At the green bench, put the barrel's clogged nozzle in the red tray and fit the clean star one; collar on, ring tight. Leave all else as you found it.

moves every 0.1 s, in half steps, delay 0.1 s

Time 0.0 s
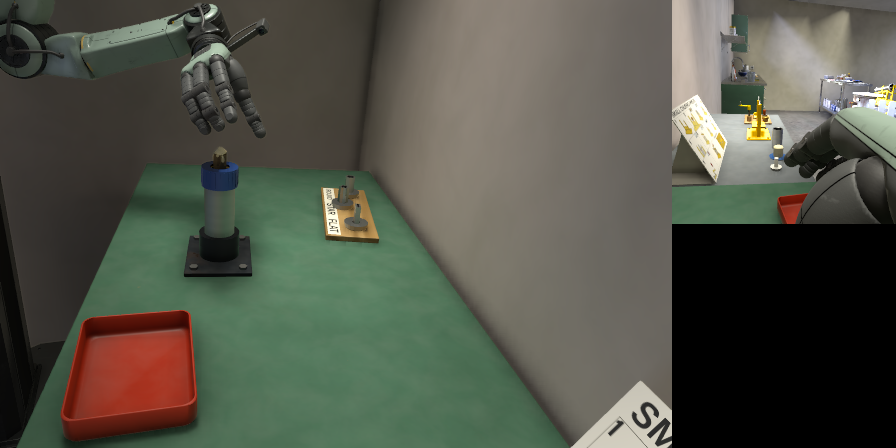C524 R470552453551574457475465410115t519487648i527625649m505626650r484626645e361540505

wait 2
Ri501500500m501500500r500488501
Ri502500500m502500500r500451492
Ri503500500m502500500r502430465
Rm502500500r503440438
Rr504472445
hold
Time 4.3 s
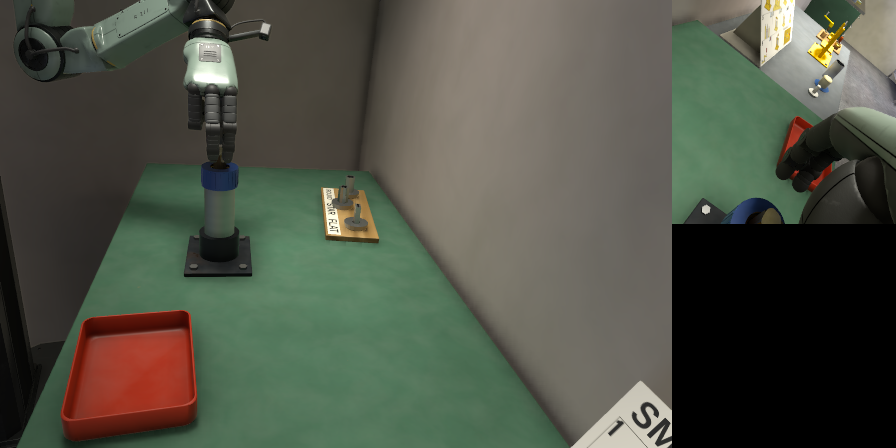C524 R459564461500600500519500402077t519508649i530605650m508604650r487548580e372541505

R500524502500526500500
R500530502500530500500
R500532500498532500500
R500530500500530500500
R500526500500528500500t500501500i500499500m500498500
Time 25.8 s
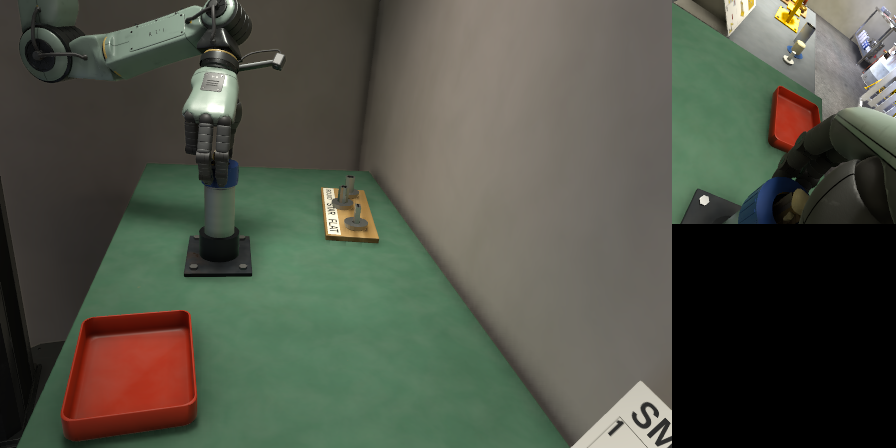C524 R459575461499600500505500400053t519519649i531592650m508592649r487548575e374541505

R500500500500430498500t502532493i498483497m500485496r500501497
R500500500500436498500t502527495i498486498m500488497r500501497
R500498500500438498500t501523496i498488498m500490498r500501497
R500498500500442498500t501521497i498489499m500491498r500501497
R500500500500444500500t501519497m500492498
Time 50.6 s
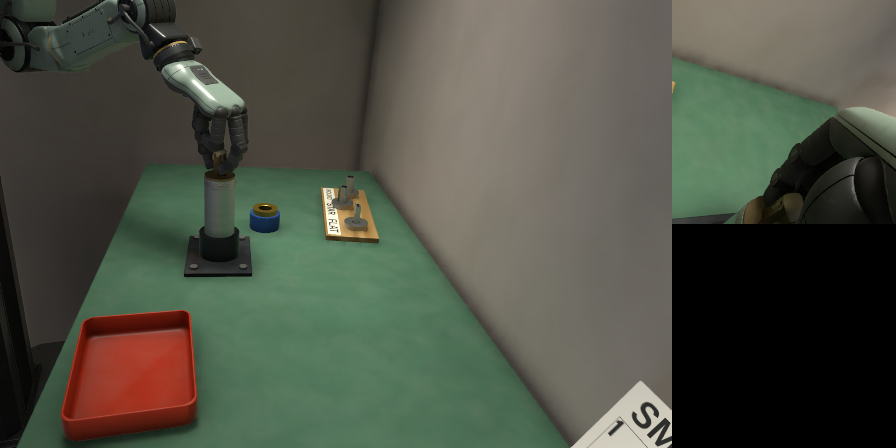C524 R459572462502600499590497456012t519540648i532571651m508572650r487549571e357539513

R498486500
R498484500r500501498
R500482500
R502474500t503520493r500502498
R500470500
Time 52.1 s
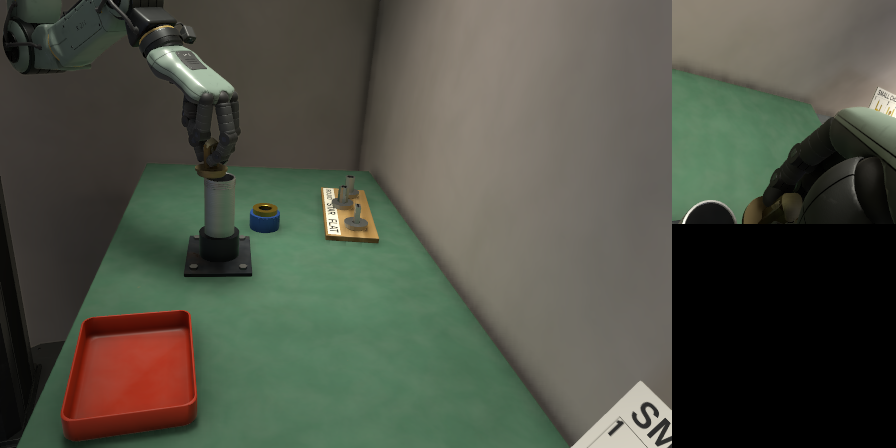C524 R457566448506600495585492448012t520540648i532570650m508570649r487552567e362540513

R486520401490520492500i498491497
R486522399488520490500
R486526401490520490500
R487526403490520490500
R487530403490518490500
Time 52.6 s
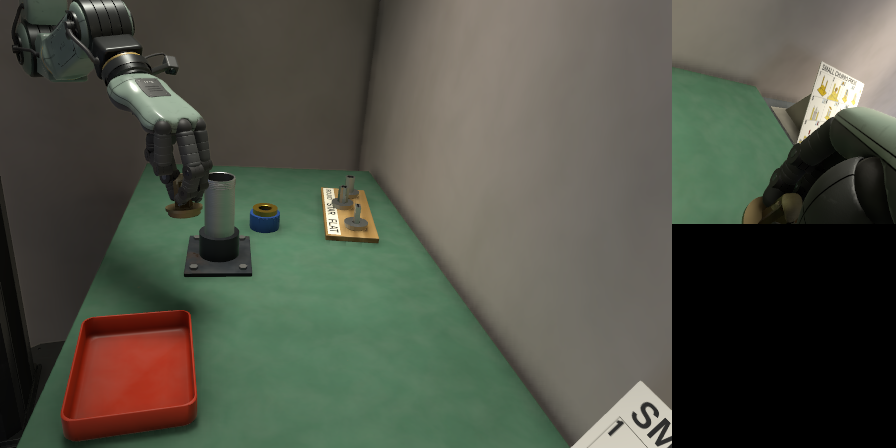C524 R454572420514598486574480435012t520539649i532570650m508571649r487552567e368541510

R487534403488518490500
R487538405488520490500
R488542408490520490500
R490548416490518492500
R491552430490518492500
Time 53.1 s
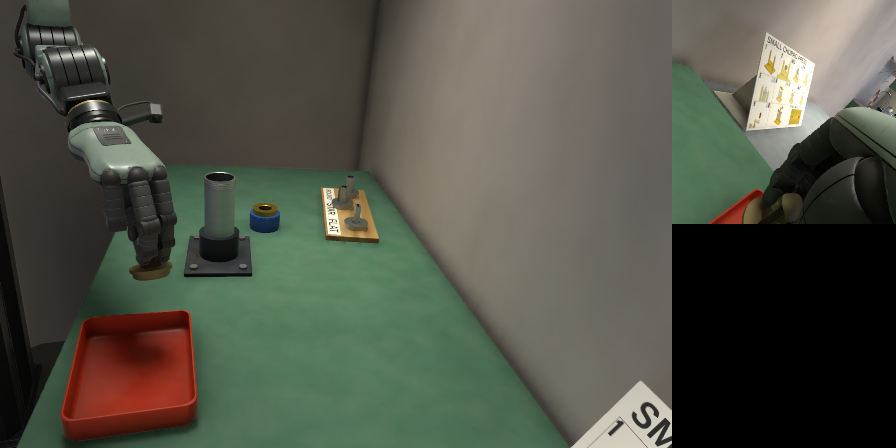C524 R450582393519595474559468426012t520539649i532570650m508571649r487552567e374541501

R494548454492514493500
R497536478495508495500
R499520494
hold
R500498502498502500500
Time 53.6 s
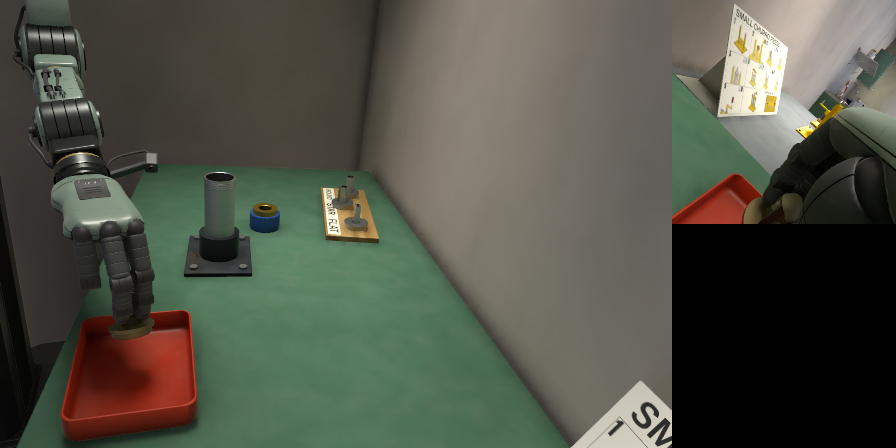C524 R449593381521592468549462422012t520539649i532570650m508571649r487552567e377540496

hold
hold
R501504496502500502500
R505510493507500505500
R508518488514500509500
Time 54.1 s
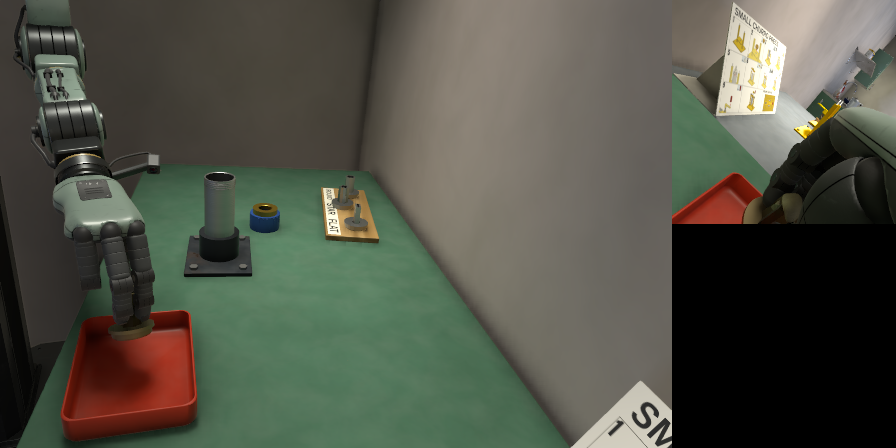C524 R449594381520593468549463421012t520539649i532570650m508571649r487552567e378540494

R509526486519500512500
R510530488521500514500
R506532490521500514500
R503532495514500509500
R500532500t500511497i498493498m500497499
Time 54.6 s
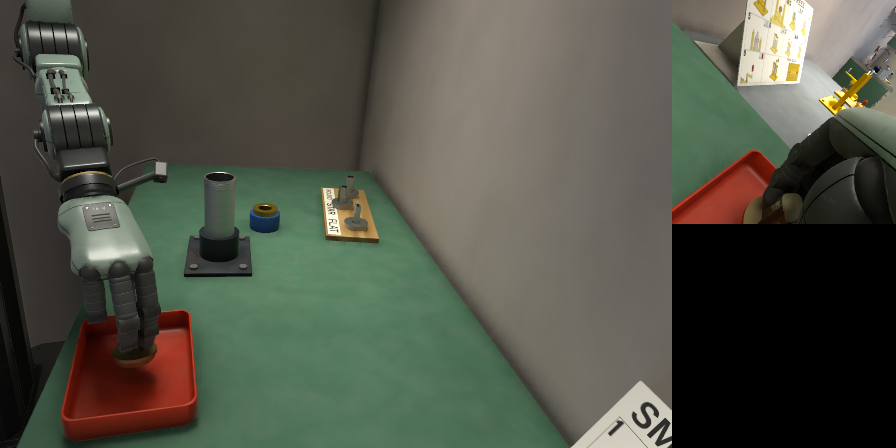C524 R450602378509598485552482416012t520539649i532570650m508571649r487552567e383538484

R498526502t500504499i499498499m500499499
R498514502t500499500i500501500m500501500
R500504500
Rt500499500m500501500
Ri500501500m500501500
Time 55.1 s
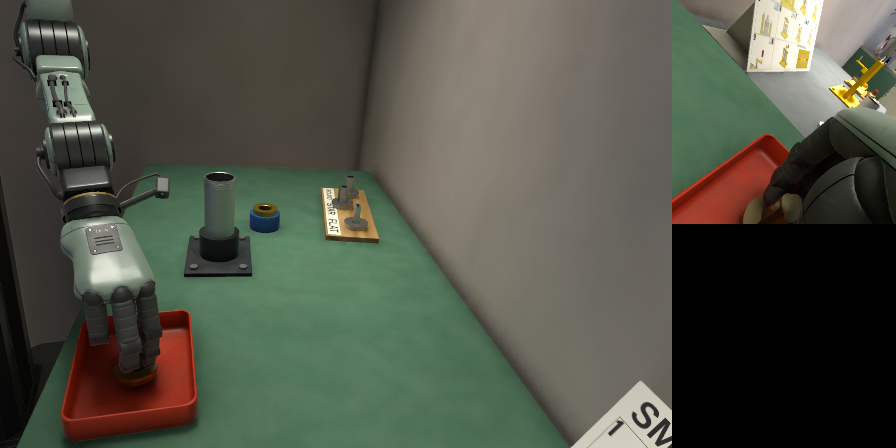C524 R450608378508599487552485416016t520537649i532572651m508572650r487552567e385537482

Rt500497500i500503500m500503500
R500500500500498500500t500493500i500508500m500507500r500499503
Rt500491500i499510500m500510500r500498506
Rt500495500i499508499m500507500r500499506
Ri499504499r500499507
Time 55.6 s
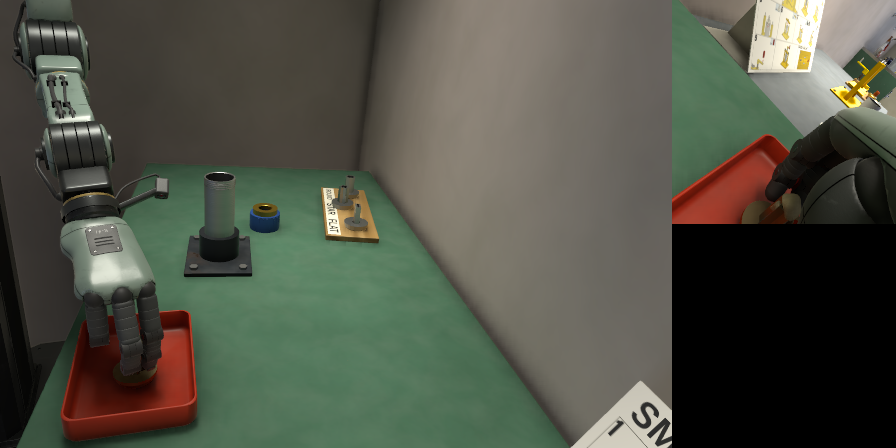C524 R450607378508599487553484416032t520529649i531581651m508581650r487550571e385537482

Rr500499506
R500492502m500501500r500498505
R500480502r500499503
R498466500
R500450500
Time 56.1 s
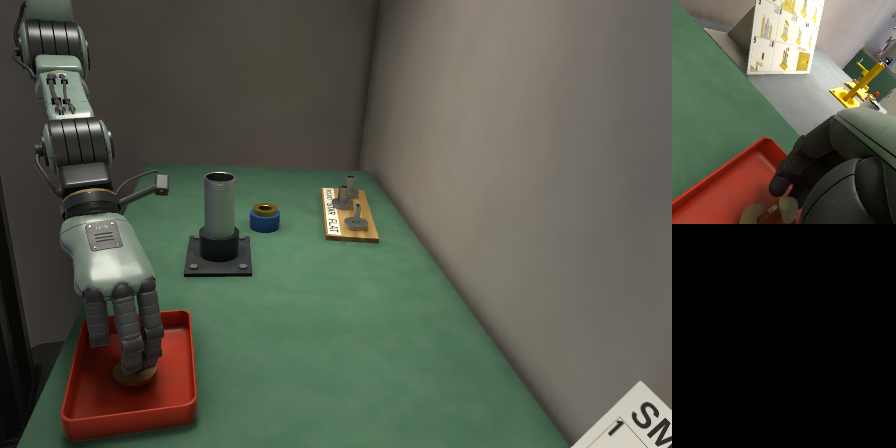C524 R450605378508599487553484416035t520529649i531583650m508583650r487548579e384537482

R505438513500496500500
R516432535500490500500
R526438560500484500500
R534452579502482500500
R540466589502482500500
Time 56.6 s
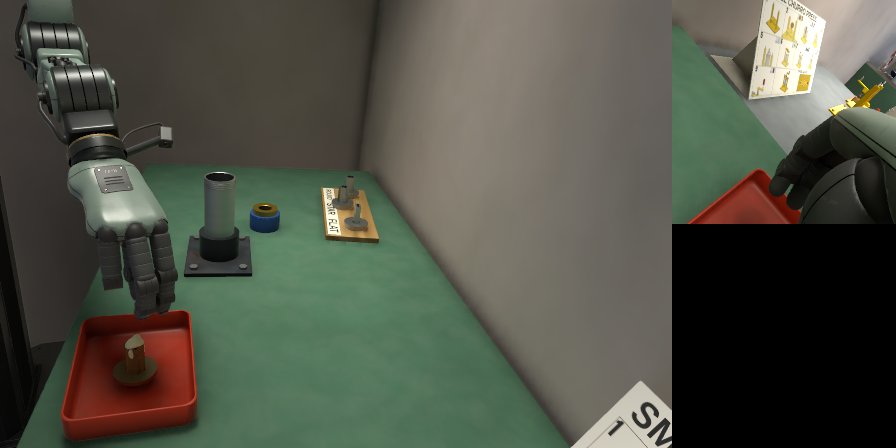C524 R455588388510599487560484421035t520529649i531583650m508583650r487548579e381539490

R541474593502480500500
R542480595502480500500
R544484595502480500500
R544486597502480500500
R544488597502482500500
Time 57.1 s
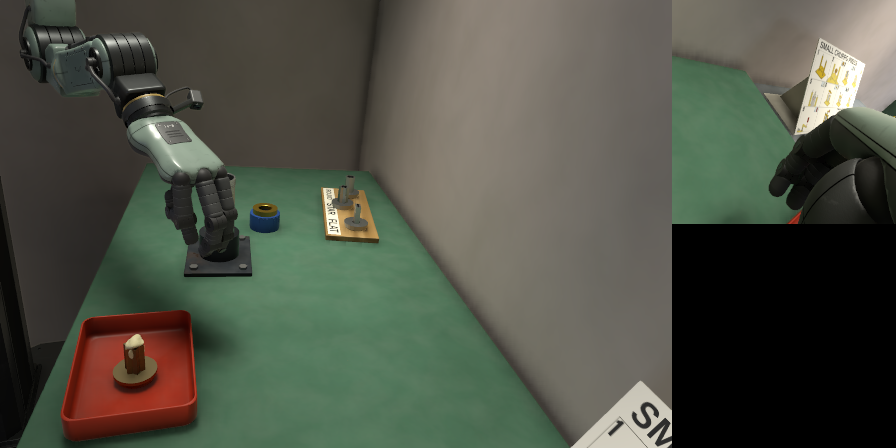C524 R466581414511599489573484433035t520529649i531583650m508583650r487548579e376541500

R544490597502482500500
R542494597502480500500
R542494595502480500500
R544496597502480500500
R544496597502480500500
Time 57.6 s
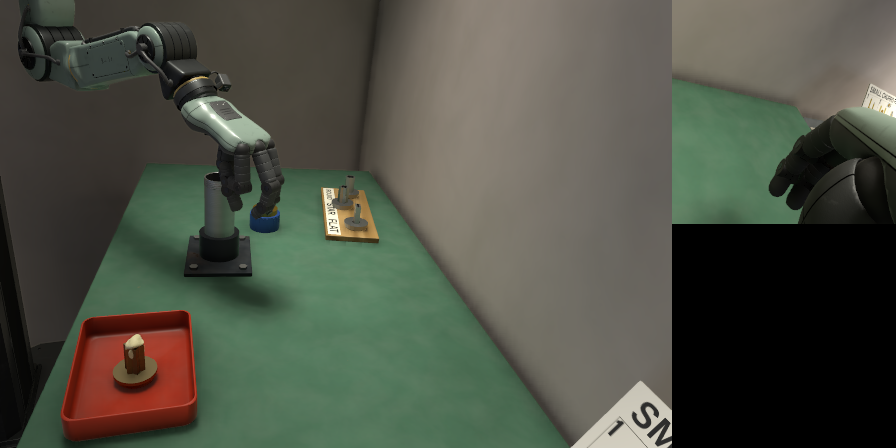C524 R478579441513599492583485447035t520529649i531583650m508583650r487548579e372541504

R544500597504480499500
R544500597504480499500
R544502597502480500500
R544504597502482500500
R544504597502482500500
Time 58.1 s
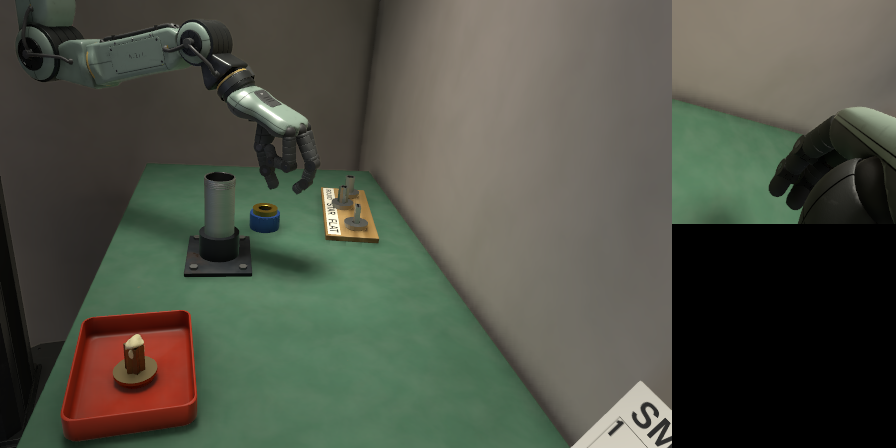C524 R491578467514599495592485463035t520529649i531583650m508583650r487548579e373541504

R544504597502480500500
R544506599504480499500
R544510597502480500500
R544512595502480500500
R542514595502482500500
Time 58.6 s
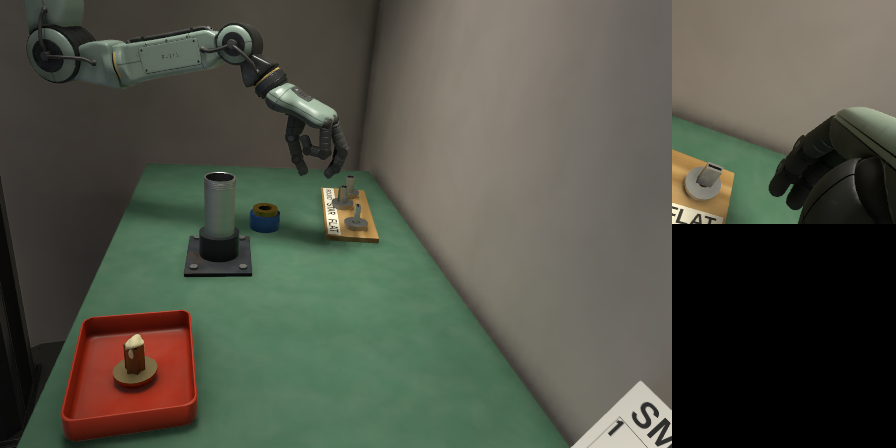C524 R503580494514599498597486480035t520529649i531583650m508583650r487548579e381540504

R544516597502482500500
R543524593502480500500
R539530585502480500500
R532532569504484499500
R520532543504490499500
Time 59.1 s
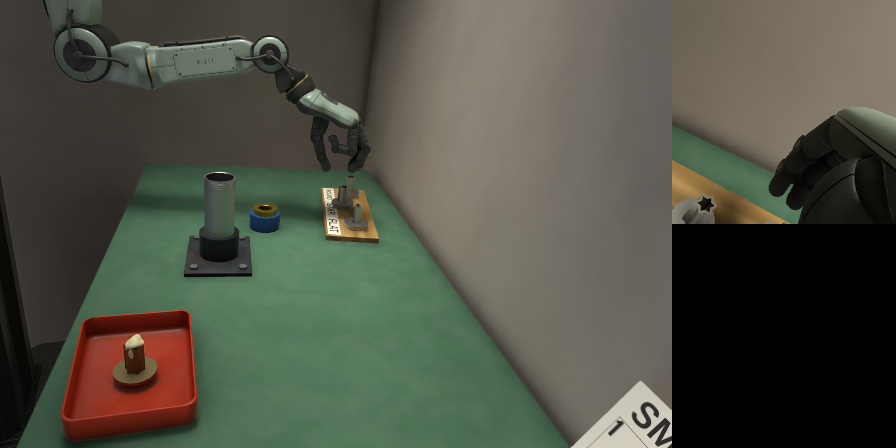C524 R514586519514599501599486497035t520529649i531583650m508583650r487548579e391539507

R508526519502494500500
hold
hold
hold
hold
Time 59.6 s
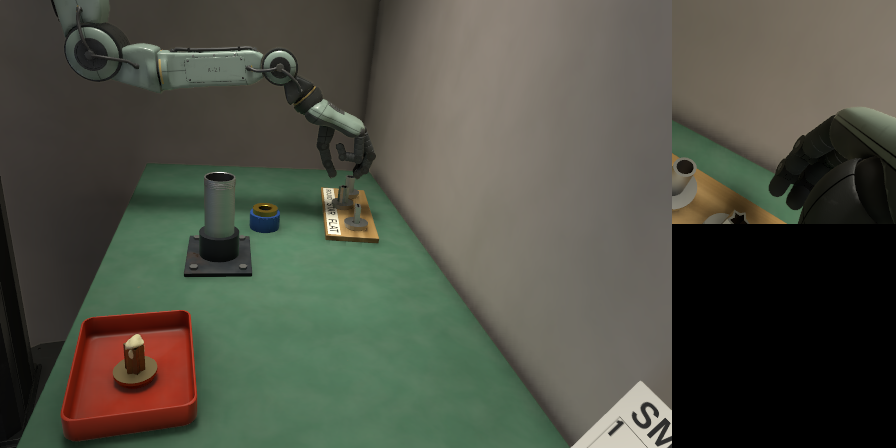C524 R516591523514599502599486501035t520529649i531583650m508583650r487548579e393539507

R502506510499500504500t500501500i500499500m500499500
R504516520498500509500
R505528523497500513500
R505540523498500517500t500502500m500498500
R503544516498500511500t500505500i500496500m500495500
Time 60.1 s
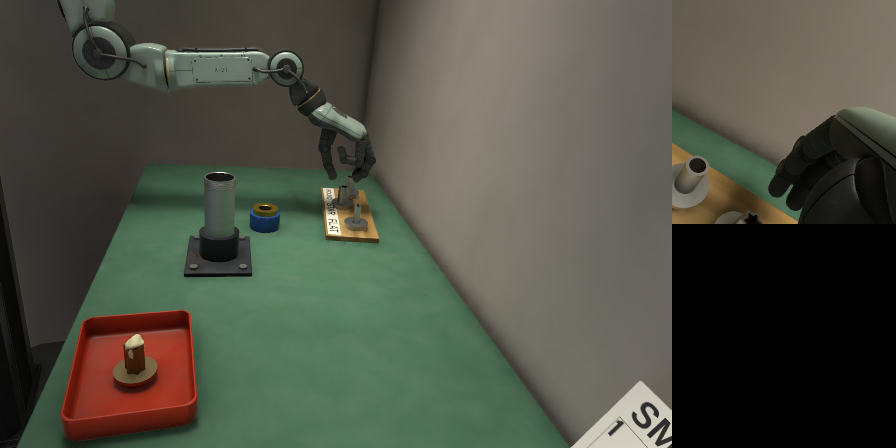C524 R516595527506600501600494501033t520530649i531582650m508582650r487548579e399537509

R501542506
R498536500t499505500i500496500m500495500
R500524500t499504500i500496500m500495500
R500514500t500504500i500496500m500495500
Rt500505500i500496500m500495500
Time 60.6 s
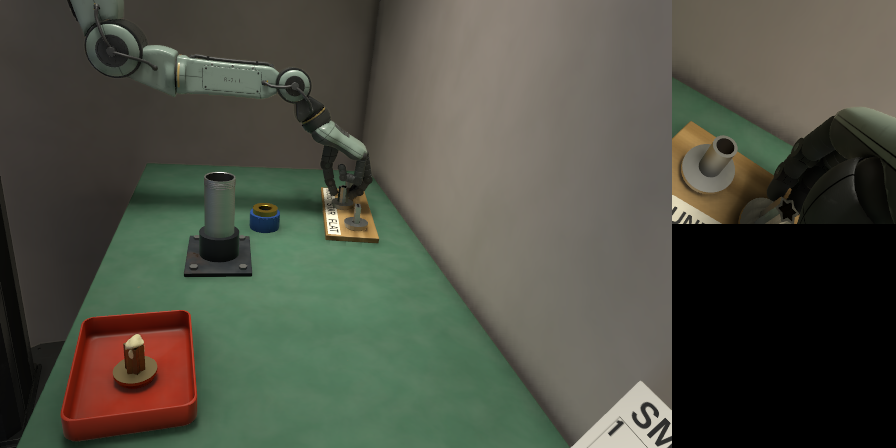C524 R516605529503600500600497501021t519536649i531577650m508576650r487548579e401536510

Rt500505500i500496500m500495500
Rt500499500i500496500m500499500
Rt500499499i500495500m500500499
Rt500507498i500499499m500497498
Rt501514497i499498499m500494498r500500497
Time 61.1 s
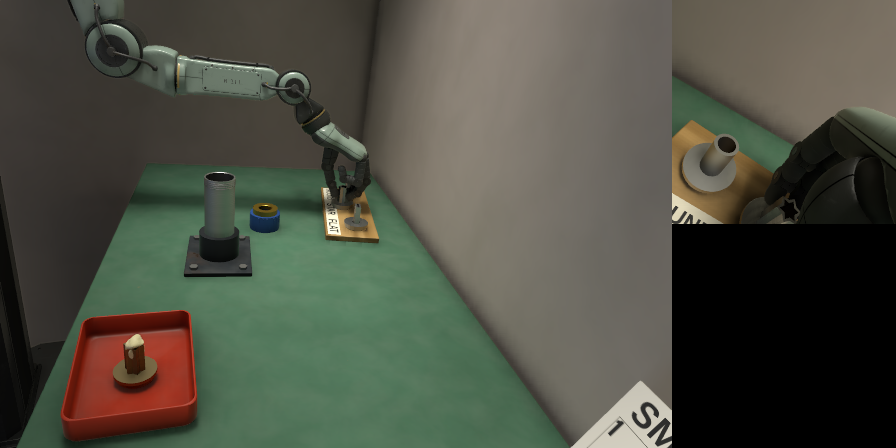C524 R517605529503600500600497501016t519537649i531572650m508572650r487548579e401536510

Rt501512498i499500499m500495499r500500496
R500498500t501511497i499496499m500494498
R500488500r500500497
R500474500r500500497
R502456500r500500497
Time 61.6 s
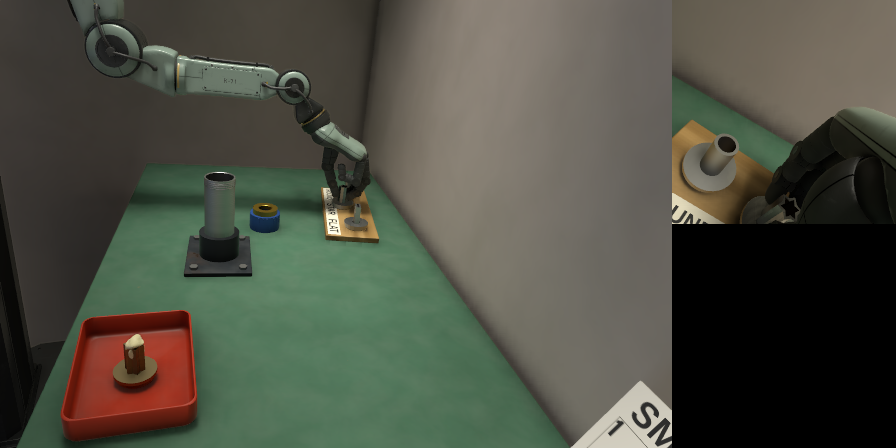C524 R517604529503600500600497501013t520541649i531573650m508572650r487548575e400537510

R497440497r500501497
R489422486500502502500t501511497i499495498m499493497r500501497
R475412473500506502500t501513496i499494498m499492496r500501497
R461418453500508500500t501514496r500501497
R447430436500508500500
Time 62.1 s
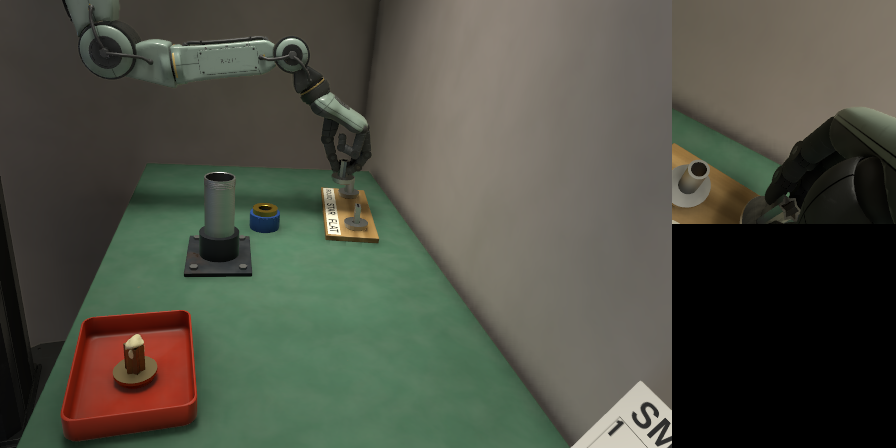C524 R513584524503600500600497498012t520541649i531573650m508571650r487550570e395538508

R439444428498508502500i499494498r499501498
R436454424498508502500r499502499
R436464422500506502500
R433470421500506502500
R430474417498508500500
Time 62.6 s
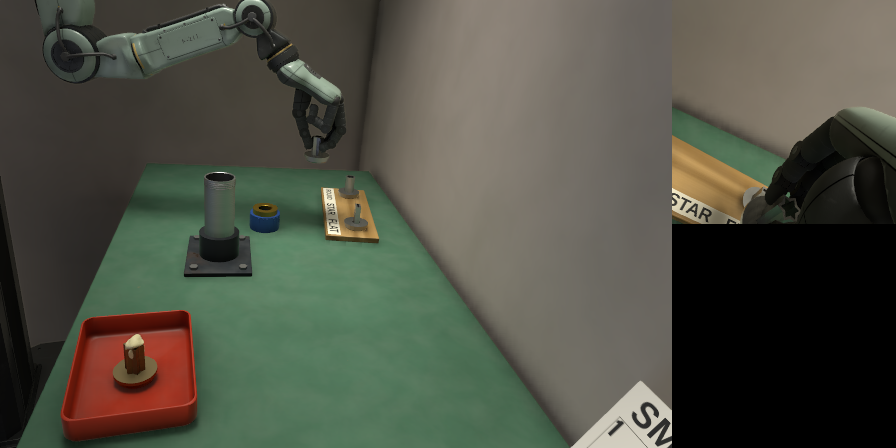C524 R497571506503600501600497492012t520541649i531573650m508571650r486552568e383540505

R430476415498508500500
R430480417498508502500
R430484417498508502500
R430490415498508502500
R430492415498508502500
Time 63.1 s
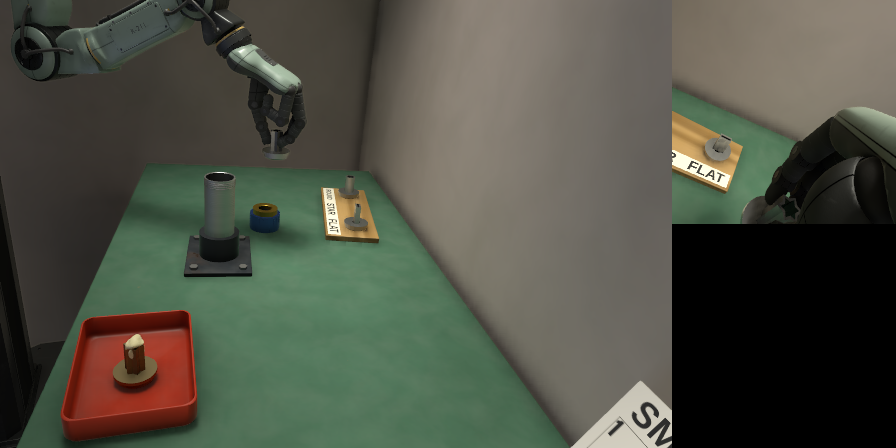C524 R478565484503600500599497485012t520541649i531573650m508571649r486552568e369541506

R431496419498508502500
R436502424498508500500
R452510443
R469514464500504502500
R486510483
